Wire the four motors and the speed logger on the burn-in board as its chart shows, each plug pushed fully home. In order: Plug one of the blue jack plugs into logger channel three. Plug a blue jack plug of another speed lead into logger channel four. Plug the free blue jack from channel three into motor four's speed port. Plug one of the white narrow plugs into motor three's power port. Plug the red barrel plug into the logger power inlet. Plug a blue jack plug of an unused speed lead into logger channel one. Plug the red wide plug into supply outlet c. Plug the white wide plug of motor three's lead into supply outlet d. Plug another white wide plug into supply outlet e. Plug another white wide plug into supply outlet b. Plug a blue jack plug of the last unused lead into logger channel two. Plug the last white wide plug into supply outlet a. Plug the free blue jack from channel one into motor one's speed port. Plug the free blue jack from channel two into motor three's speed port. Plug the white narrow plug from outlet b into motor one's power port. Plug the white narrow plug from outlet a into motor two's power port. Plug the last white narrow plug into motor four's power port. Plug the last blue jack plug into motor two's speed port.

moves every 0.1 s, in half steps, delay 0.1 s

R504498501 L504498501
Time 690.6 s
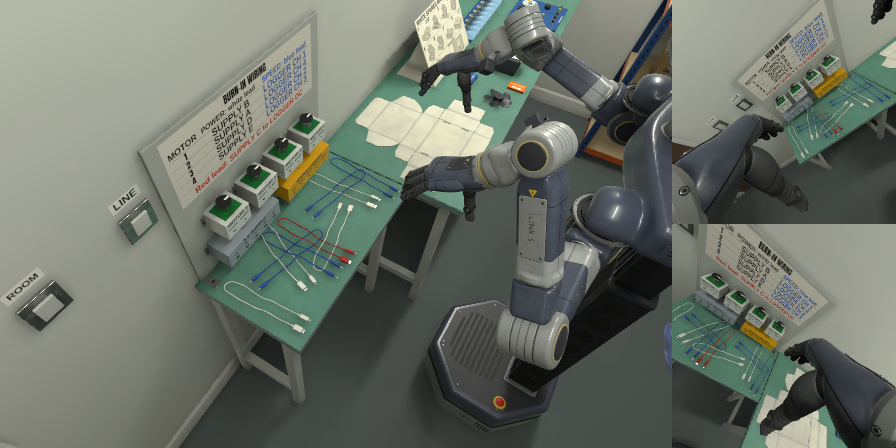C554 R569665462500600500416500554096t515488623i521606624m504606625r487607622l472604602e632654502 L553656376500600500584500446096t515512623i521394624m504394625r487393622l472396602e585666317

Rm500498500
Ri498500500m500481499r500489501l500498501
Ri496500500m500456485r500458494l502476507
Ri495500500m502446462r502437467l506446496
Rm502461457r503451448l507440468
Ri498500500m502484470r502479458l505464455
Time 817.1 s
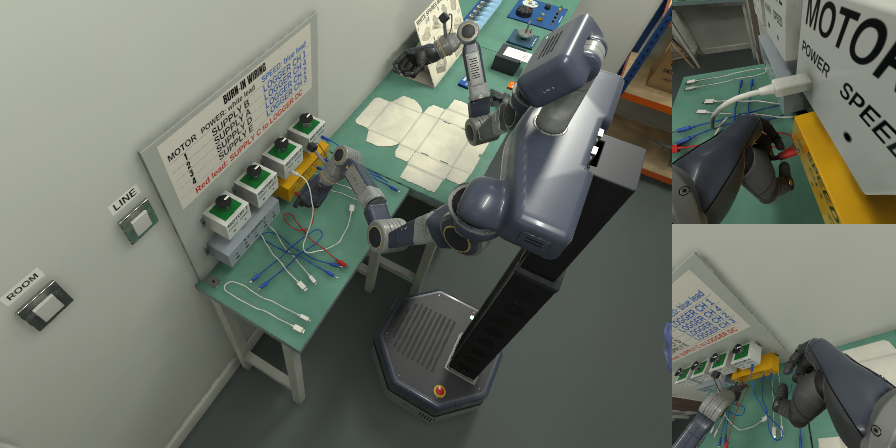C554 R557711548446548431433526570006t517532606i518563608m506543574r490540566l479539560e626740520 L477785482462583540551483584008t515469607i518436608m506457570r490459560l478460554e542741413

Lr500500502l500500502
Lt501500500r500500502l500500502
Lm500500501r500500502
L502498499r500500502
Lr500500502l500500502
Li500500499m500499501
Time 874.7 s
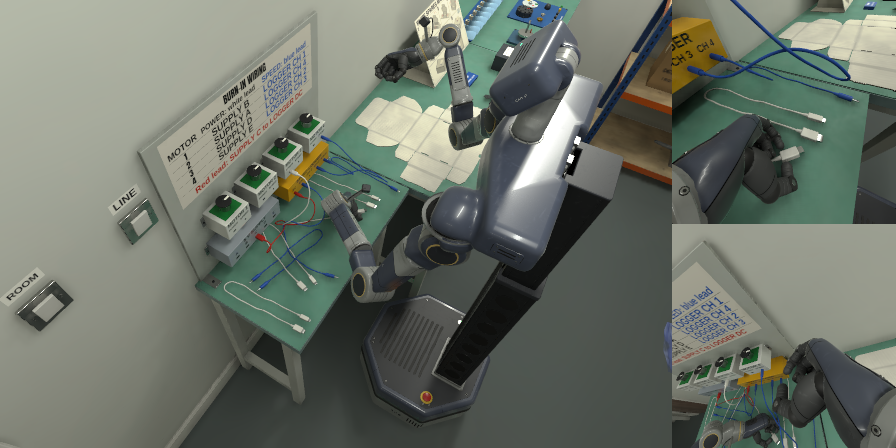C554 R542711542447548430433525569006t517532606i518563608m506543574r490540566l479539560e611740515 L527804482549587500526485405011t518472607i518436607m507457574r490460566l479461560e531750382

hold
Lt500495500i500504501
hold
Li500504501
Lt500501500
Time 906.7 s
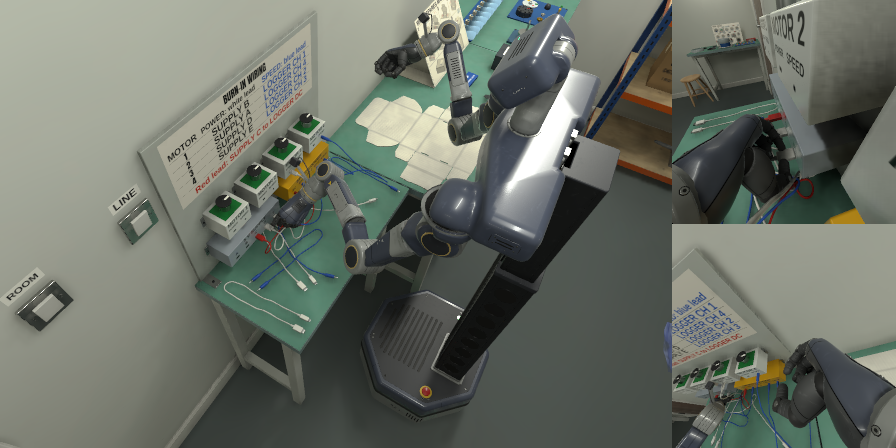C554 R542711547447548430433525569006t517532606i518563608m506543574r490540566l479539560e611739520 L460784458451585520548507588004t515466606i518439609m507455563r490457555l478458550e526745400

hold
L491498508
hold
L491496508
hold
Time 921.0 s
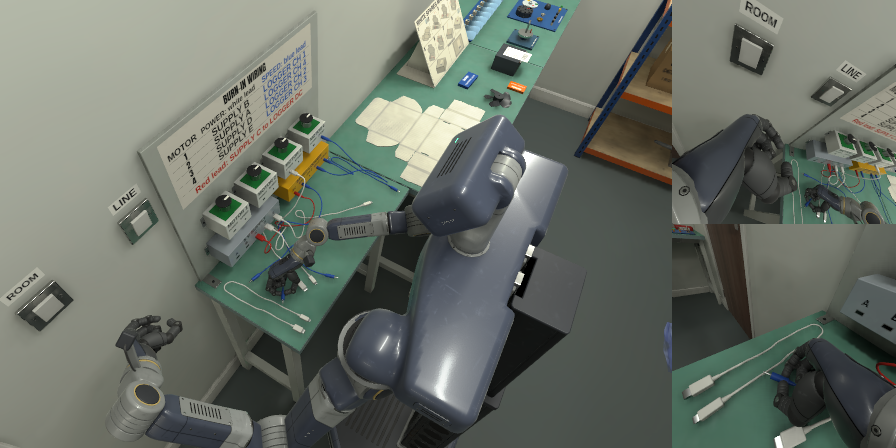C554 R467803399503588453400500493000t518536606i519556608m507545563r490543556l478541551e569749434 L420711340537548580593474473011t517472606i517434608m507457574r490460566l479461560e478738286

R503508501
hold
hold
hold
Rt500503499i500497499
Rt501500500i500499500
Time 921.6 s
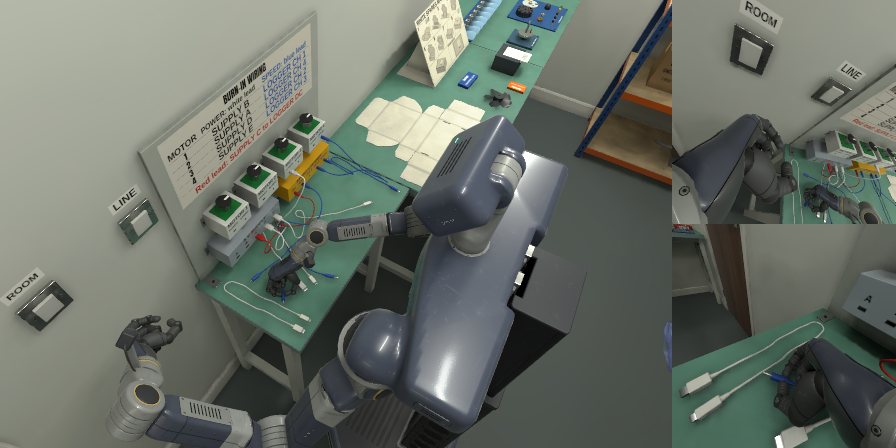C554 R467804399503588453400500493000t518536606i519556608m507545563r490543556l478541551e568749434 L420711340537548580593474473011t517472606i517434608m507457574r490460566l479461560e478738286

Rt500498500i500501500
R503496501t500497500i500503500
R503488501t500496501i500504499
R503476501t500493500i499509499m500499503r500499502l500499501
R503462501t500495500i499508500m500499507r500497503l501498505e501494513
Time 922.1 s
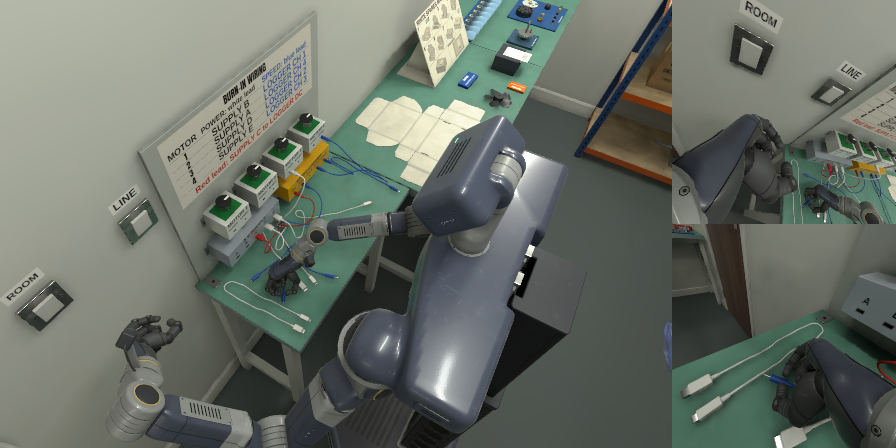C554 R467802400503588453400500493008t518530607i518561607m507545563r490543556l478541551e569749434 L420711340537548580593474473011t517472606i517434608m507457574r490460566l479461560e478738286

R504456500500502500500m500498507r500499505l500499504e505494513
R520460491500510500500m500500506r500499503l500499503
R531468482499522498500m500500505r500500502l500499504
R519474489499540498500r500500502l501499504
R499476503499556498500r500500502
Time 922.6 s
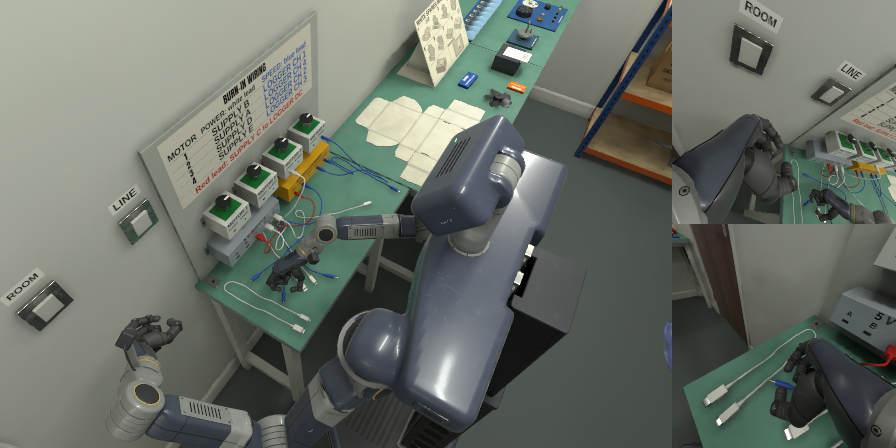C554 R471792397495588452401501512012t518528606i517567608m507543573r490541562l478539558e577753426 L420711340537548580593474473011t517472606i517434608m507457574r490460566l479461560e478738286

R484482516499560498500r500500502
R474490527500560500500r500500502l500500501
R471498530502554499500r500500502
R473504529503546501500r500500502
R477512527502536503500
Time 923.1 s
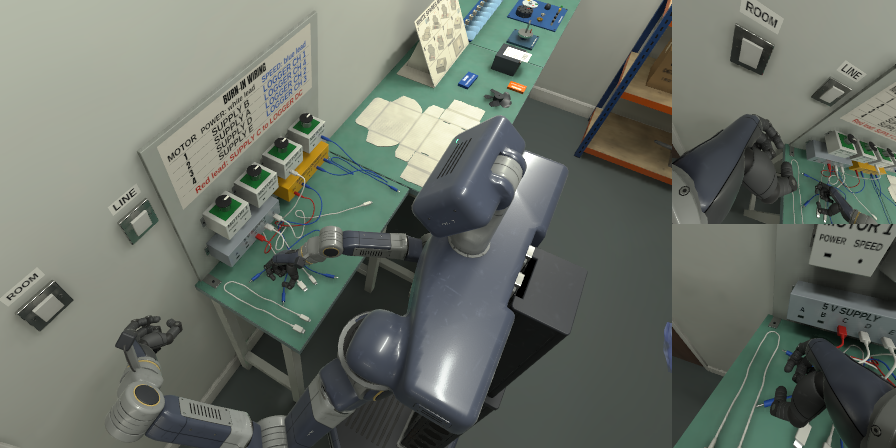C554 R463790404472588461420501560012t518528606i517567608m507543574r490541565l478539560e577757413 L419711340537548580593474473011t517472606i517434608m507457574r490460566l479461560e478738286

R482516522501528502500r500499501
R491518512501518502500
R498518504501510502500
hold
hold
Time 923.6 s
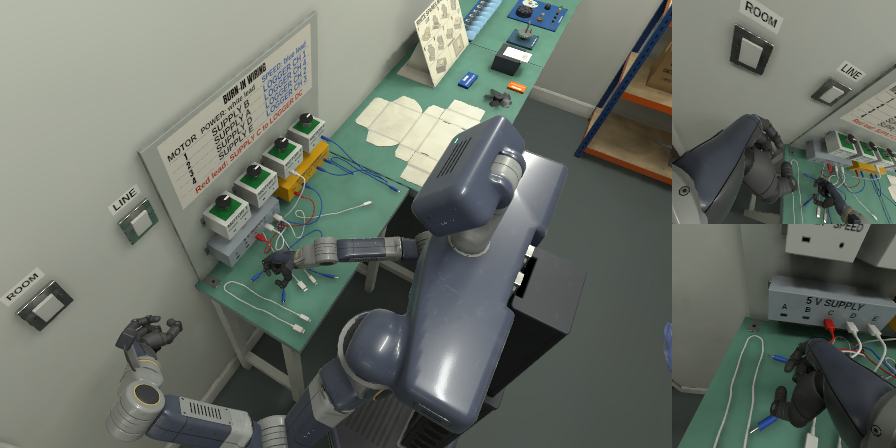C554 R460794408466588467430500571012t518528606i517567608m507543574r490540566l478539560e575757414 L420711340537548580593474473011t517472606i517434608m507457574r490460566l479461560e478738286

R503500501
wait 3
Rt503501501i499503502m500500502
Rt523513503i499517509m499502518r500499504l501500501
Rt542531496i501550505m497528545r498509534l500500514
Rt543548482i507560494m497580543r494550554l492523541
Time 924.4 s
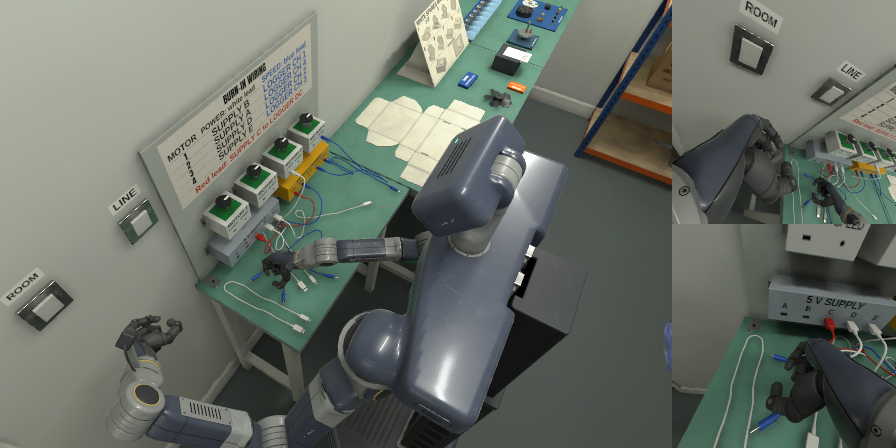C554 R460794408466588467430500571013t542540610i516590618m505547598r490538577l479538564e575757414 L420711340537548580593474473011t517472606i517434608m507457574r490460566l479461560e478738286

Rt522555470i510552480m499598512r493594531l482565536
Rt498547470i508523487m501578480r494593494l481576511
Rt488528481i504509492l488555486
Rt493510492i500499502m500508492r500517486l497520487
Rt497494506i494478517m499479514r501495504l499504496
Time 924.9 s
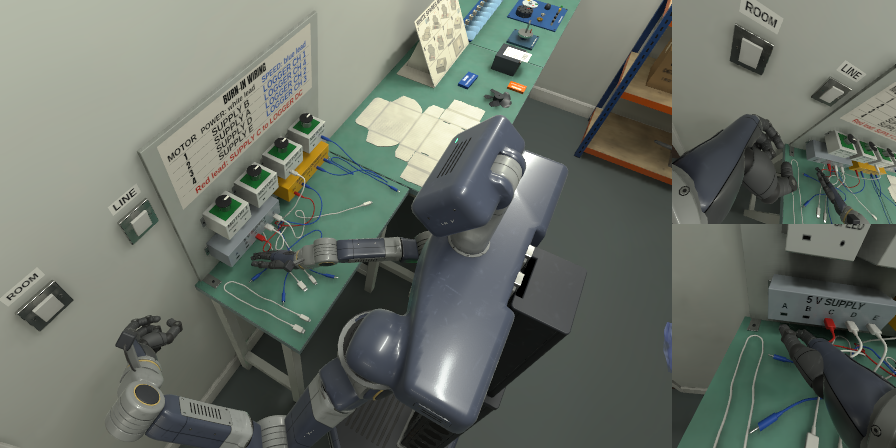C554 R460794408466588467430500571028t560602574i526640601m504652604r482643600l459617590e575757414 L420711340537548580593474473011t517472606i517434608m507457574r490460566l479461560e478738286

Rt494479513i490446528m499432520r502456521l502480512
Rt484466513i493421520m501403487r505412504l511440508
Rt472458503i498431505m503424457r507413464l517426478
Rt471463496i501463497m500464453r506448450l513449458
Rm500492480l509484465
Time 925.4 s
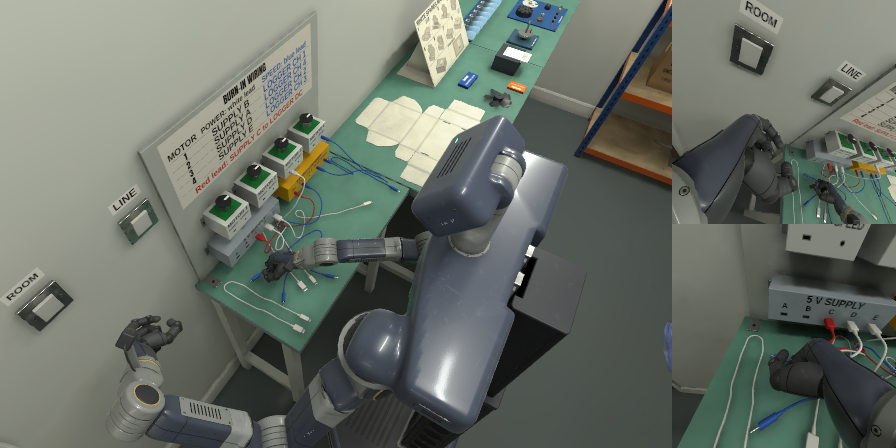C554 R460794407466588467430500571000t537562587i517554626m505547589r489545589l472544584e575757414 L420711340537548580593474473011t517472606i517434608m507457574r490460566l479461560e478738286

Rt491490497i500498499m501498493
Rt496498497i500497499m501500497r500500494l501500496
R500500504504500502500t497499497m501500497
R498504508509500504500t498499497i500499500
R492506514519500510500t499499498
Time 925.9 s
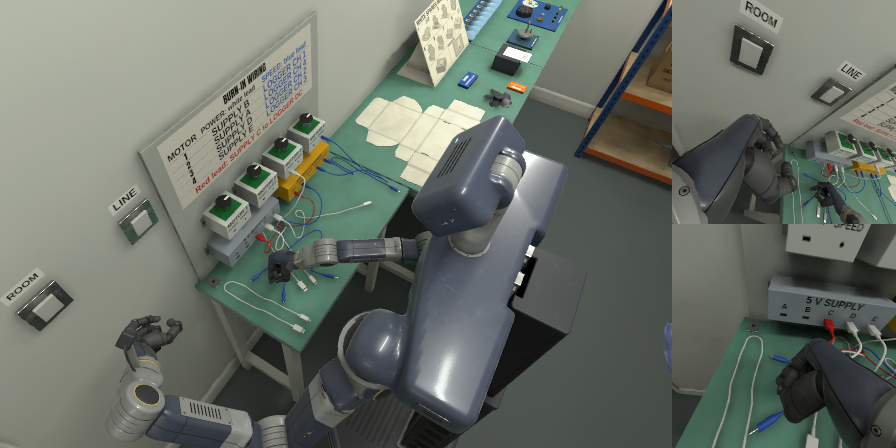C554 R459795408465588469430497571000t522545582i517548625m506544575r490540567l478539560e575757413 L420711340537548580593474473011t517472606i517434608m507457574r490460566l479461560e478738286

R484506521531502514500
R480506525538502517500
R478504526539502519500
R478506526538504517500e482496517
R475506528536504518500
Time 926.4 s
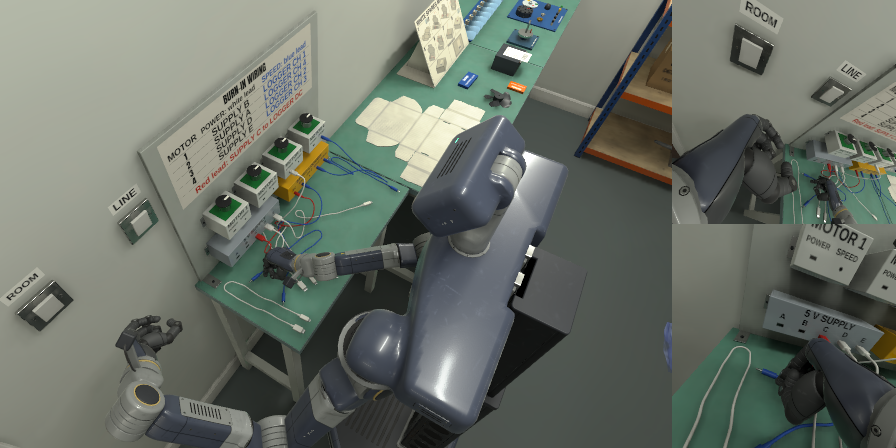C554 R453797415452588497434466567000t521544580i517548625m506544574r490540566l478539560e574757412 L420711340537548580593474473011t517472606i517434608m507457574r490460566l479461560e478738286

R476504526530504515500
R480502518518504511500
R489504513508502507500
R497512506504500502500
R501514502
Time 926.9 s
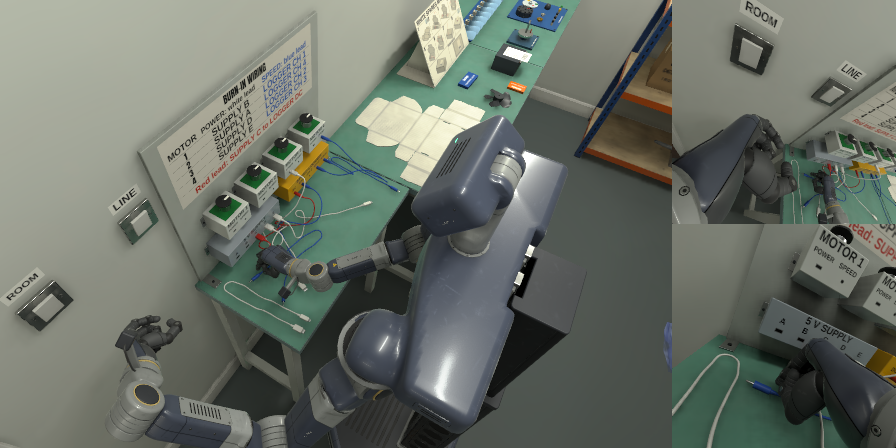C554 R447798421444581515440447560000t521544580i517548625m506544574r490540566l478539560e567755418 L419711340537548580593474473011t517472606i517434608m507457574r490460566l479461560e478738286

R503512501
R503510501
R503504501
R506500499
R513500495
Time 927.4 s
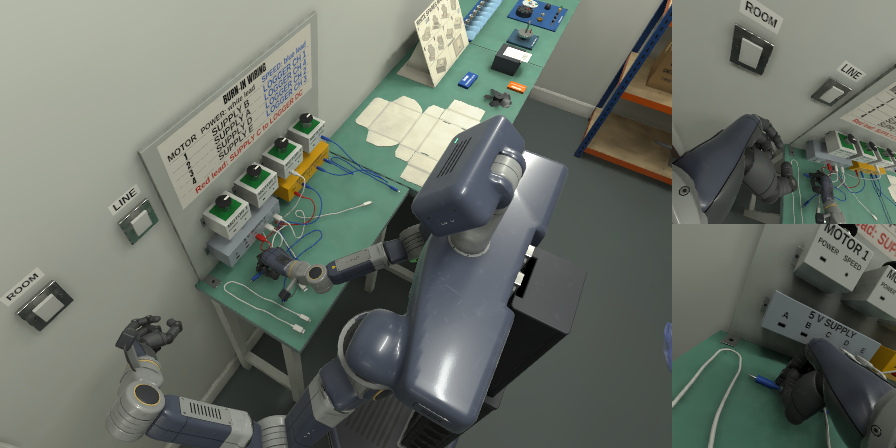C554 R448801421444581515440447560000t521544580i517548625m506544574r490540566l478539560e566755419 L419711340537548580593474473011t517472606i517434608m507457574r490460566l479461560e478738286

R518500492
R520498491
R522500490
R522500490
R523500487
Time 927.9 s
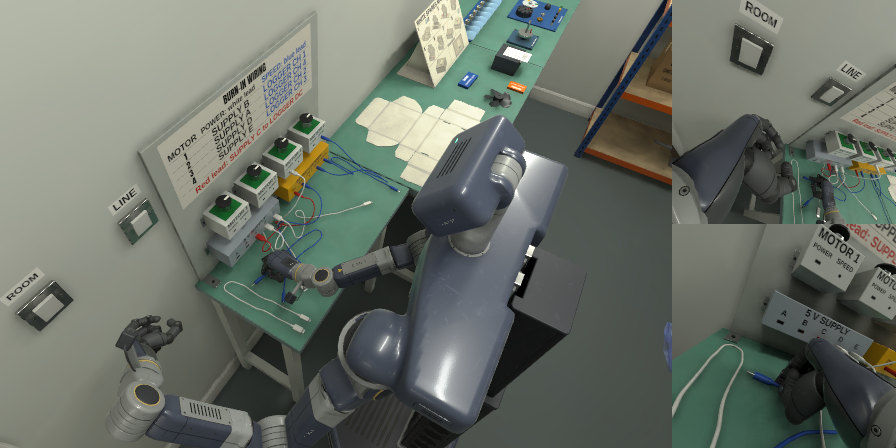C554 R453801418444582515439447560000t521544580i517548625m506544574r490540566l478539560e572756413 L420711340537548580593474473011t517472606i517434608m507457574r490460566l479461560e478738286

R524498486
R525498488
R525500488
R525498488
R527498487
